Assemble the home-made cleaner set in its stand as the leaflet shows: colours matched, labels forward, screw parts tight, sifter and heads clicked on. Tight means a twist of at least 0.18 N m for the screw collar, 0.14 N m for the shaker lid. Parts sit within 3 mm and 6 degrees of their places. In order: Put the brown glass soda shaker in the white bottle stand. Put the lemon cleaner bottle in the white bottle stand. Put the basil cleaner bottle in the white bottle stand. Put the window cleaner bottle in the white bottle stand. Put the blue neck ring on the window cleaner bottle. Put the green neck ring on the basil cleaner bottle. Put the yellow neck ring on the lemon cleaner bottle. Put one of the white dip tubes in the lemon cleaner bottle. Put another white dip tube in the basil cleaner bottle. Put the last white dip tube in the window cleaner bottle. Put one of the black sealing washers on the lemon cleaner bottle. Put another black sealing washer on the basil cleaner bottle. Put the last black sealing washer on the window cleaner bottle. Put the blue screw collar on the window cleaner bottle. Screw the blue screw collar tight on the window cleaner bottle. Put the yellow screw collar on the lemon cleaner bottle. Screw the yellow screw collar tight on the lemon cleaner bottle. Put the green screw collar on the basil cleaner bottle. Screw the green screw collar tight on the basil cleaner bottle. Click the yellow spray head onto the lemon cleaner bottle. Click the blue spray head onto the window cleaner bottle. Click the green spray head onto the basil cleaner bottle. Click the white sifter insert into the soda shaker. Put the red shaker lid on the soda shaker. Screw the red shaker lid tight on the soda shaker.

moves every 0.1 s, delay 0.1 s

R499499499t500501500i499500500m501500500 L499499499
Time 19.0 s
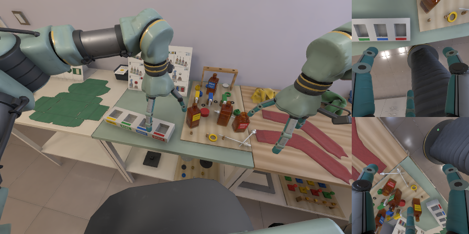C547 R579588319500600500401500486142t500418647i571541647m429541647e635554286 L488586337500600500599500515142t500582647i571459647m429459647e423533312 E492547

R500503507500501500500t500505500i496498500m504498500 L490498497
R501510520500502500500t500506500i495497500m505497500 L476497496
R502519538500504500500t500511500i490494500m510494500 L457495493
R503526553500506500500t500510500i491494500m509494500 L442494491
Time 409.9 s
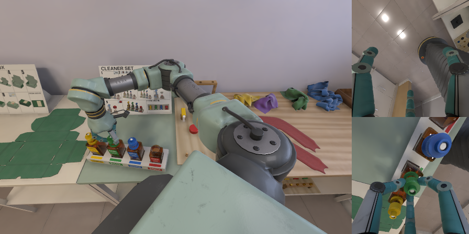C547 R433626333498600499465499406029t500480646i522513646m481510646e500570361 L382580188500600500513500599142t500582647i571459647m429459647e402546126 E448547

R501499499500576500500
R501499500500576500500
R501500500500574500500
R501499500500561500500
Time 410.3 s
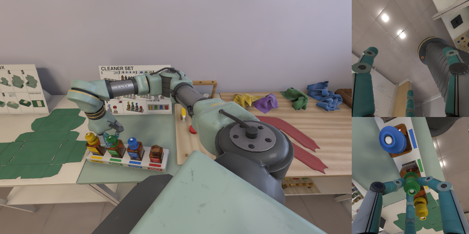C547 R433626333499600501407499462029t500480646i522513646m481510647e499577359 L382580188500600500513500599142t500582647i571459647m429459647e402546126 E448547

R502499500500545500500i486493494
R502499500500526500500t500509496i488494495m513492493
R502499500500513500500t500507497i491495496m511493495
hold
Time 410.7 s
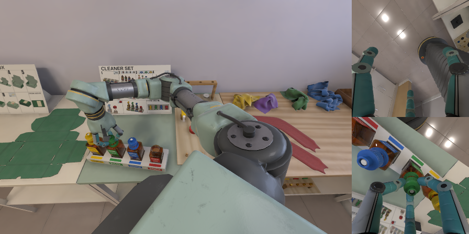C547 R433626333499600501400499502029t500480646i522513646m481510647e499580358 L382580188500600500513500599142t500582647i571459647m429459647e402546126 E448547

hold
hold
R501499500500498500500t500506498i492497497m509495496
R501499500500493500500t500502499i497499499m503498499
R501499500500474500500t500499500i501500500m499500500
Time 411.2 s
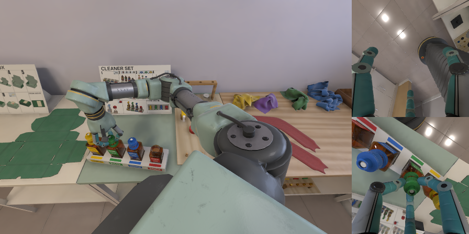C547 R433626333499600501400499502029t500480646i522513646m481510647e499580358 L382580188500600500513500599142t500582647i571459647m429459647e402546126 E448547

R502499500500454500500t500498500i502501500m498501500
R502499500500438500500t500497500i503501500m498502500
R502498500500431500500t500496500i504502500m497503500
R502498500500429500500t500494500i504502500m496504499
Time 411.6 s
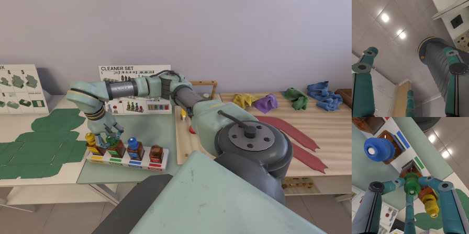C547 R433626333499600501410499456036t500477646i524515646m477511647e499575359 L382580188500600500513500599142t500582647i571459647m429459647e402546126 E448547

R501498500500429500500t500495500i502501500m496504499
R501499500500428500500i499499500m498503499
R501499500500428500500t500498500m500501500
R502499501500428500500
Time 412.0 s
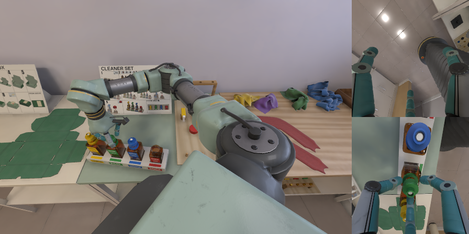C547 R433626333499600500468500405044t500471646i526516646m473515646e499569361 L382580188500600500513500599142t500582647i571459647m429459647e402546126 E448547

R502498501500428500500
R502499501500428500500
R501499500500428500500
R501499500500428500500
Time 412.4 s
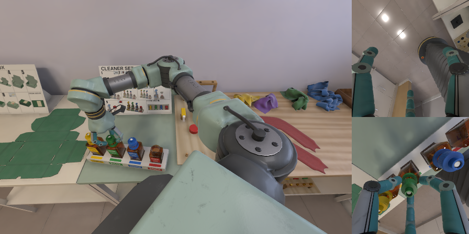C547 R433626333499600499545500411044t500471646i525515646m474515646e499563361 L382580188500600500513500599142t500582647i571459647m429459647e402546126 E448547

R501498500500428500500
R501499500500429500500
R501499500500429500500
R502499500500428500500
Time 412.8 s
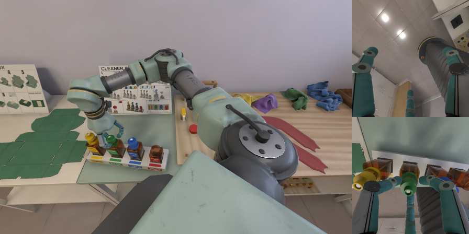C547 R433626333500600499595499469043t500471646i525515646m474515646e497557361 L382580188500600500513500599142t500582647i571459647m429459647e402546126 E448547

R502498500500428500500
R502498500500428500500
R501498500500428500500
R501499500500428500500
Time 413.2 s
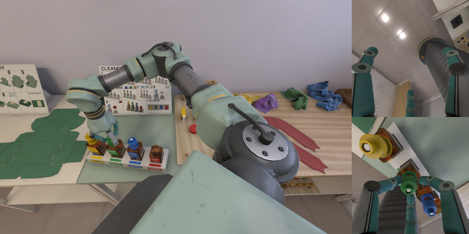C547 R433626333501600500589499546044t500470646i525515646m474515646e496552360 L382580188500600500513500599142t500582647i571459647m429459647e402546126 E448547

R501499500500428500500
R502499500499428500500
R502499500499428500500
R502499500500428500500
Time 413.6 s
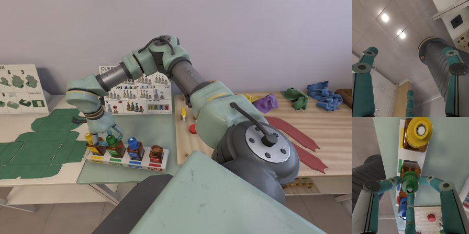C547 R433626333501600500530499595044t500470646i525515646m474515646e495547360 L382580188500600500513500599142t500582647i571459647m429459647e402546126 E448547

R501499500500428500500
R502499500500428500500
R501498500500428500500
R502498500500428500500
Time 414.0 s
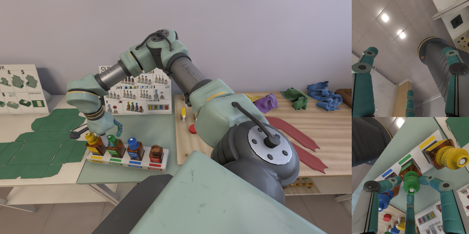C547 R433626333501600501453499588044t500470646i525515646m474515646e494544359 L382580188500600500513500599142t500582647i571459647m429459647e402546126 E448547

R502499500500431500500
R502499500500448500500
R502499500500468500500t500503500i498498500m503498500
R501498500500488500500t500504500i497498500m504498500
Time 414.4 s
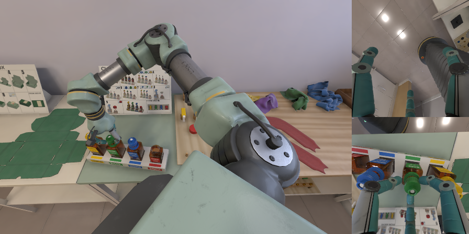C547 R433626333500600501407499538043t500471646i525515646m474515646e494541358 L382580188500600500513500599142t500582647i571459647m429459647e402546126 E448547

R501499500500498500500m504498500
R501499500500502500500t500504500i497498500m504498500
Rt500504500i501501500m504498500
Rt500504500m504498500
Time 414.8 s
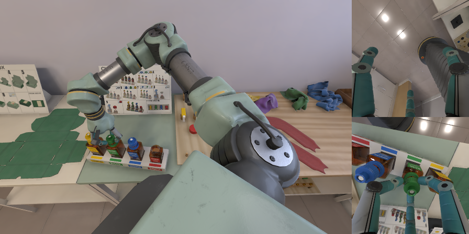C547 R433626333500600501406499533035t500476646i523513646m479513646e494541358 L382580188500600500513500599142t500582647i571459647m429459647e402546126 E448547

Rt500504500m504497500
Rt500504500m499500500
R502499500t500499500m501499499
R502499500500513500500t500502499i495497499m506496498
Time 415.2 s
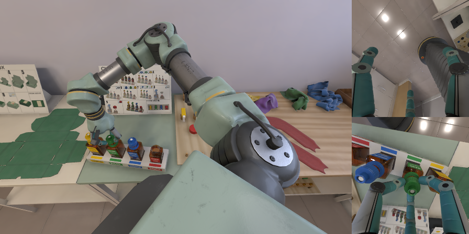C547 R433626333500600501406499534033t500479647i525515646m480512647e494541358 L382580188500600500513500599142t500582647i571459647m429459647e402546126 E448547

R502499500500535500500t500504498i493496498m509494497e501510502
R501499500500556500500m507495497
R502499500500569500500t500506497i492497497m507495496
R502499501500574501500t500507497i491496497m508494496
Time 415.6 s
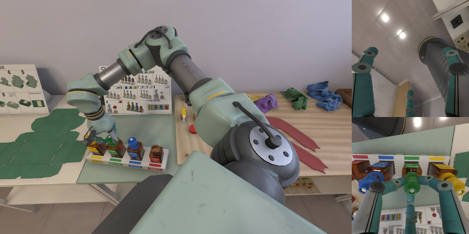C547 R433626333501600501432500573030t500479646i524513646m482511646e494544359 L382580188500600500513500599142t500582647i571459647m429459647e402546126 E448547

R501499501500576501500t500508497i489495496m510493495
R501499500500576501500t500509496i488495495m511492494
R501499500500576500500t500510496i486494495m513491494
R501499500500576500500i486494494m513491493
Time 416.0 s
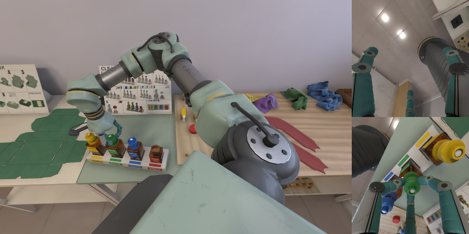C547 R433626333501600500508499600029t500480646i523512646m482511646e495548360 L382580188500600500513500599142t500582647i571459647m429459647e402546126 E448547

R502499501500576500500t500510496
R502499501500576500500
R502500501500576500500
R502500500500576500500
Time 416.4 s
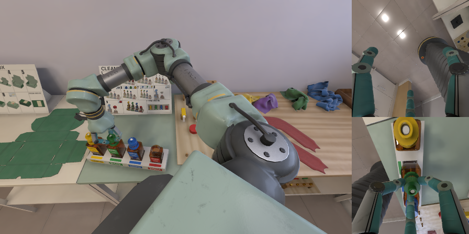C547 R433626333501600499579500561029t500480646i523512646m482511646e497552361 L382580188500600500513500599142t500582647i571459647m429459647e402546126 E448547

R502500500500577500500
R502500500500576500500
R502500500500576500500
R502500500500576499500
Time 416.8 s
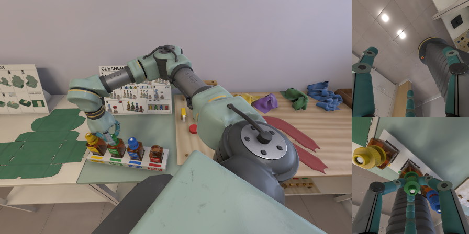C547 R433626333500600498599500483029t500480646i523512646m482511646e498558361 L382580188500600500513500599142t500582647i571459647m429459647e402546126 E448547

R502500500500576499500
R502500500500576499500
R502500500500576500500i485495494m512490493
R503500500500570500500
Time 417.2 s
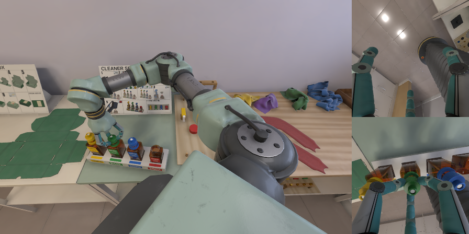C547 R433627333499600499554499416029t500480646i523512646m482511646e499563361 L382580188500600500513500599142t500582647i571459647m429459647e402546126 E448547

R502500500500559500500
R502500500500549500500
R502499500500542499500
R502499500500539499500t500509496i488495495m512492494
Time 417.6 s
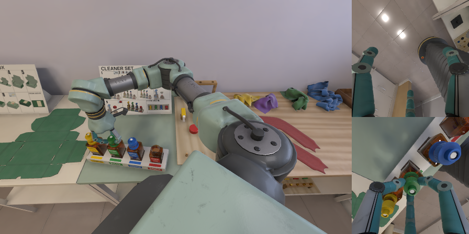C547 R433627333498600499496499400029t500480646i522513646m482510646e499567361 L382580188500600500513500599142t500582647i571459647m429459647e402546126 E448547

R502499499500538499500t500510495i487494494m513491493
R501499499500538500500t500509496i488495495m511491494
R502499499500538500500t500510496i485495495m512490494
R502499500500538500500i484497494m511489494
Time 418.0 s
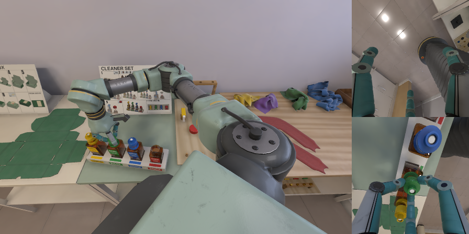C547 R433627333499600500456499410029t500480646i524510646m484512645e499570360 L382580188500600500513500599142t500582647i571459647m429459647e402546126 E448547

R502499500500538500500m510488494
R502499500500534500500i482499494m509487494
R501499500500527500500i481501494m508485494
R501499499500520500500i480503494m507483494
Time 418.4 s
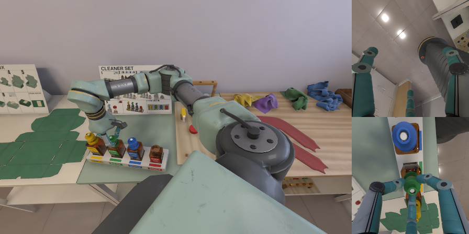C547 R433627333499600500426499433029t500480645i526508646m485514645e499573360 L382580188500600500513500599142t500582647i571459647m429459647e402546126 E448547

R501499500500495500500
Ri479504493
Rm511489494
hold
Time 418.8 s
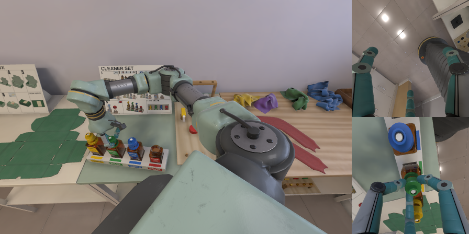C547 R433627333499600500429500429028t500482645i524511646m481508646e499573360 L382580188500600500513500599142t500582647i571459647m429459647e402546126 E448547

hold
Rt500505498i489498496m509494496
Rt500501499i497500499m502498499
Rt500499500i501500500m499500500
Rt500497500i501502500m498501500
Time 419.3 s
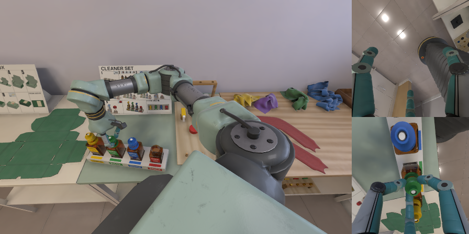C547 R433627333499600500430500429029t500481645i526511646m481509646e499573360 L382580188500600500513500599142t500582647i571459647m429459647e402546126 E448547

Rt500496500i502502500m497501500
R502499500t500493500i504504500m494503500
Rt500492501i504504500m493505500
Rt500493501i501503500m494506500
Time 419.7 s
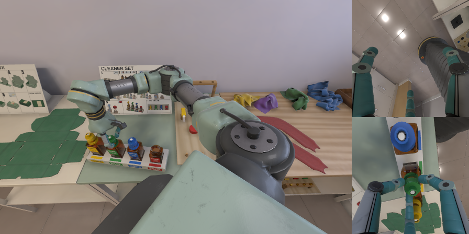C547 R433627333499600500429500429039t500476645i529513646m475511646e499573360 L382580188500600500513500599142t500582647i571459647m429459647e402546126 E448547

Ri498501500m497505500
Rm500502500
R502495501t500498500
R505482503
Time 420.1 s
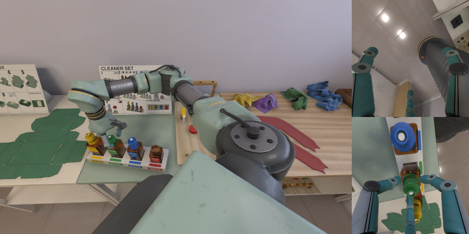C547 R433627333499600500429500429047t500470646i528515646m472516646e499573360 L382580188500600500513500599142t500582647i571459647m429459647e402546126 E448547

R512472509500497500500t500497500i501501500m499500500
R528473522500492500500
R544483535500487500500t500497500i502502500m498501500
R556494544500484500500
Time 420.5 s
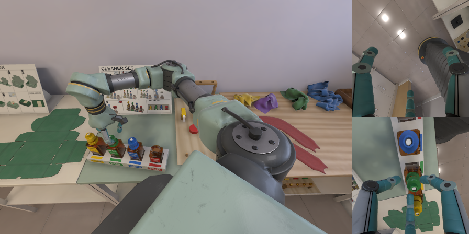C547 R438620337499600500432500426049t500467646i528516646m472516646e507567363 L382580188501600500513500599142t500582647i571459647m429459647e403546126 E448547

R561501549500483500500t500497500i503502500m497502500
R562505550500482500500
R562508550500482500500t500497500i503502500m497502500
R562510549500482499500
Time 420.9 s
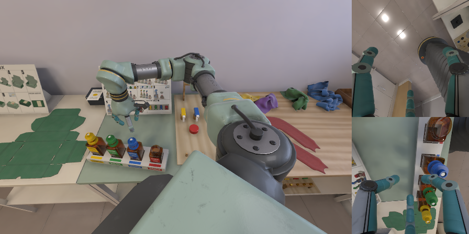C547 R456620352499600500447499415056t500464646i531518646m469518647e528565367 L382580188500600500513500599142t500582647i571459647m429459647e402546126 E448547

R562513549500482499500t500497500i503502500m497502500
R561515549500482499500
R561517549500482500500t500496500i503502500m497502500
R560519548500482500500
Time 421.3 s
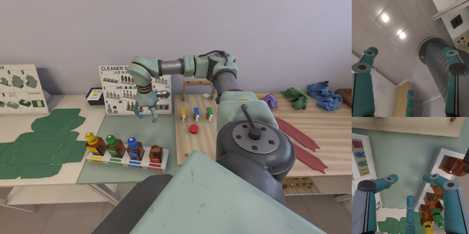C547 R473624366499600500463499407062t500461646i534520646m466519647e544563367 L382580188500600500513500599142t500582647i571459647m429459647e402546126 E448547

R560520547501482500500t500497500i503501500m497502500
R559521547501482500500m498501500
R556521545501483500500t500497500i503501500m498501500
R551519541500485500500
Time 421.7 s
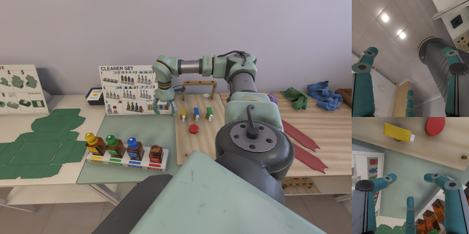C547 R493631384499600500485500401069t500458646i537521646m463521647e562562363 L382580188500600500513500599142t500582647i571459647m429459647e402546126 E448547

R545517535500487500500i502501500m498501500
R538515529500489500500
R531512524501491500500
R524509518501493500500
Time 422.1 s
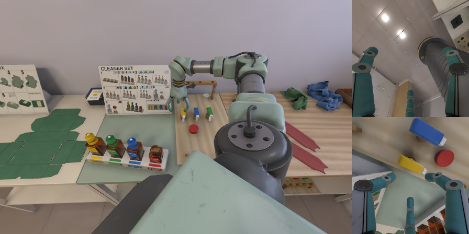C547 R507637395499600499499499400072t500456646i538522646m462522646e567562361 L381580188500600500513500599142t500582647i571459647m429459647e402546126 E448547

R517506512
hold
hold
hold
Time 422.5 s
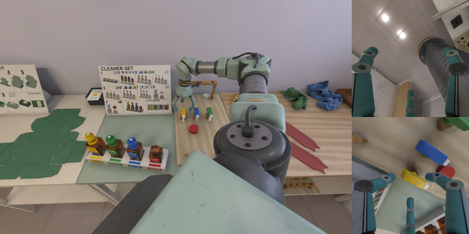C547 R512640399499600500504500400073t500456646i538522646m462522646e568562360 L381580188500600500513500599142t500582647i571459647m429459647e402546126 E448547

hold
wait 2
R501498500500499500500
R500498499
hold
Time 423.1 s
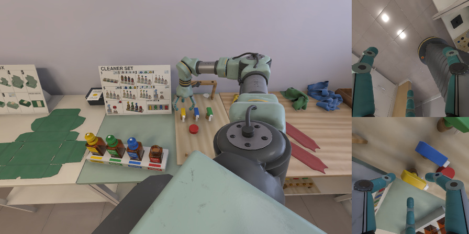C547 R513640400499600500505500400073t500456646i538522646m462522646e568562360 L381580188500600500513500599142t500582647i571459647m429459647e402546126 E448547

R499499498
hold
hold
hold
R500509499
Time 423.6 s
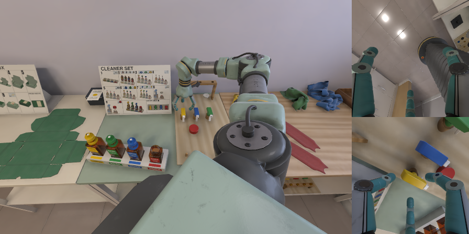C547 R512640399499600500505500400073t500456646i538522646m462522646e568562360 L381580188500600500513500599142t500582647i571459647m429459647e402546126 E448547

R500519499
R500527499
R500527499
R500519499
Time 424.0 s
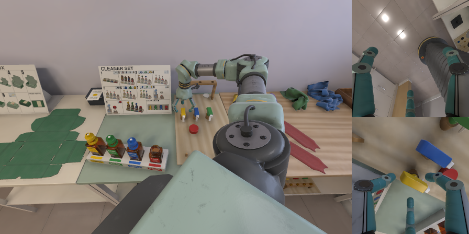C547 R512646399500600499505499400073t500456646i538522646m462522646e566565361 L381580189500600500513500599142t500582647i571459647m429459647e402546126 E448547

R501510499
hold
hold
hold
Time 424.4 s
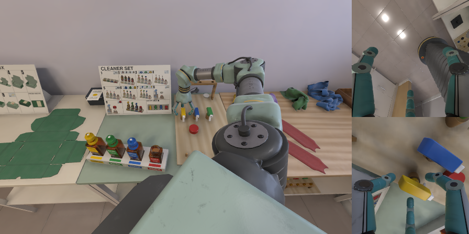C547 R512650399500600500505500400073t500456646i538522646m462522646e566566361 L382580188500600500513500599142t500582647i571459647m429459647e402546126 E448547

Rt500504500i496498500m504498500
hold
Rt500505500i496498500m504498500
Rt500504500i496498500m504498500
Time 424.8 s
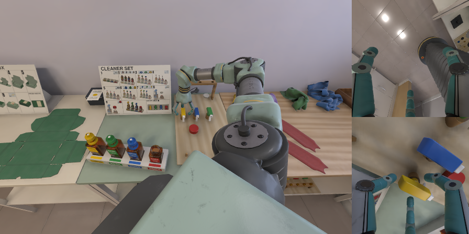C547 R512650399499600500505500400065t500460646i535520646m465520647e566566361 L381580188500600500513500599142t500582647i571459647m429459647e402546126 E448547

Rt500504500i496498500m504498500
Rt500504500i496498500m504497500
Rt500504500i496498500m504497500
Rt500504500i496498500m504497500
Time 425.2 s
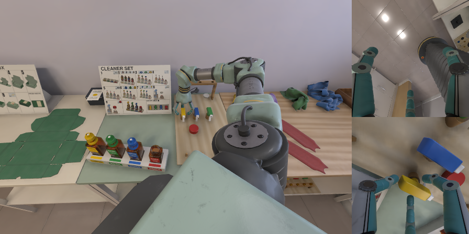C547 R512650399499600500505500400055t500465646i531518646m469518647e566566361 L382580188500600500513500599142t500582647i571459647m429459647e402546126 E448547

Rt500504500i496498500m504498500
Rt500504500i496498500m504498500
Rt500504500i496498500m504498500
Rt500499500i497498500m504498500
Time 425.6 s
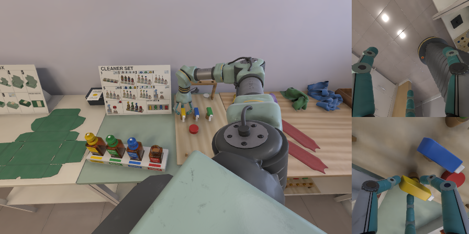C547 R512650399499600500505500400046t500468646i526515646m474515647e566566361 L381580188500600500513500599142t500582647i571459647m429459647e402546126 E448547

Ri497498500m504498500
Ri497498500m504498500
Ri497498500m504498500
Ri497498500m504498500
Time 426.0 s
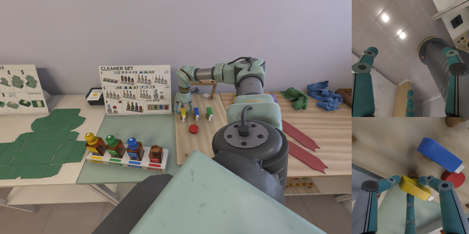C547 R512650399499600500505500400041t500467646i523514646m478513647e566566361 L382580188500600500513500599142t500582647i571459647m429459647e402546126 E448547

Ri497498500m504498500
Ri497498500m504498500
Ri496498500m504497500
Rm504497500
Rt500503500i496498499m505497498
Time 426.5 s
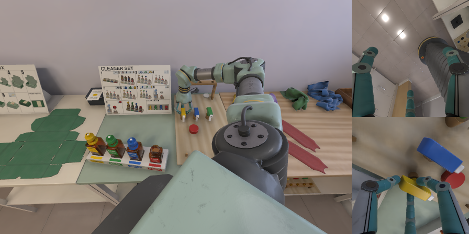C547 R512650399499600500505500400035t500467646i520511647m482510647e566566361 L381580188500600500513500599142t500582647i571459647m429459647e402546126 E448547

Rt500511497i487493494m514493493
Rt500518493i479488487m522488486
Rt500519493i477487486m523487485
Ri477488486
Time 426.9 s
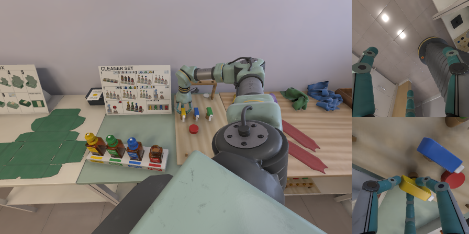C547 R512650399499600500505500400030t500470646i518510646m484508646e566566361 L381580188500600500513500599142t500582647i571459647m429459647e402546126 E448547

Ri478489487m522489486
hold
hold
R500483499
R499467498500501499500
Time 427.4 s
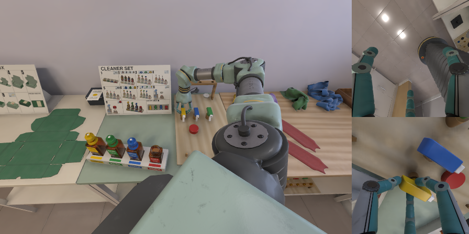C547 R512649399500600500505500400030t500470646i518509645m484508646e566566360 L382580188500600500513500599142t500582647i571459647m429459647e402546126 E448547

R493450495
R484443489
R468446480501502500500
R453454471501502500500e479492509
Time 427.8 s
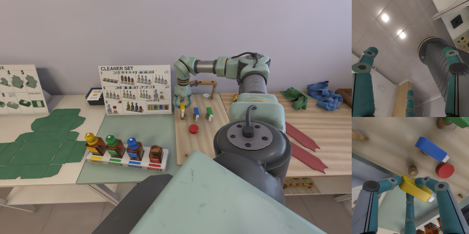C547 R508633397500600500504500400030t500470646i518509645m484508646e567561361 L381580188500600500513500599142t500582647i571459647m429459647e402546126 E448547

R440465464501503500500i477490487e466494513
R433474461501503500500e455498515
R430479459501504500500
R430481458501504500500
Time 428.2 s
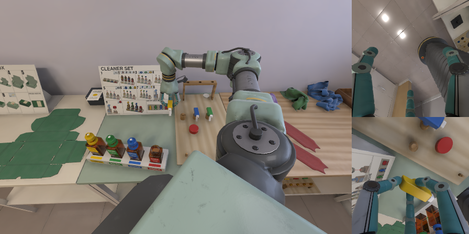C547 R488624385500600502500502400029t500471646i518510645m484508646e556560365 L381580189500600500513500599142t500582647i571459647m429459647e402546126 E448547

R430480457501504500500
R430480458501504500500
R430481457500504500500m523490487
R430481458501504500500
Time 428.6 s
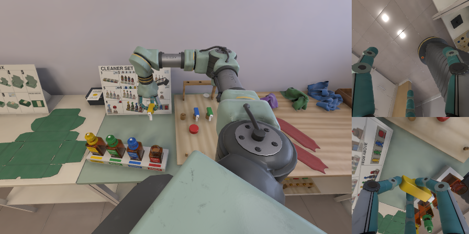C547 R466618372501600503495503400029t500471646i518510645m484508646e536560368 L382580188500600500513500599142t500582647i571459647m429459647e402546126 E448547

R430481458
R430481458501503500500
R430481458501504501500
R431481458501504501500
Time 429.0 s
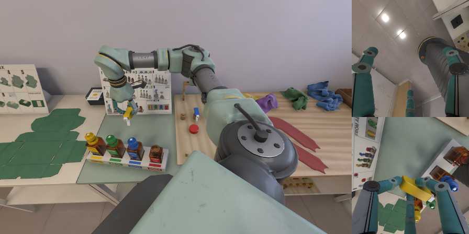C547 R443612359501600503492504400029t500471646i518510645m484509646e513558366 L382580188500600500513500599142t500582647i571459647m429459647e402546126 E448547

R431481459501504501500
R433482459501503500500i476491487m523490487
R438485462501503501500
R446490466501503501500
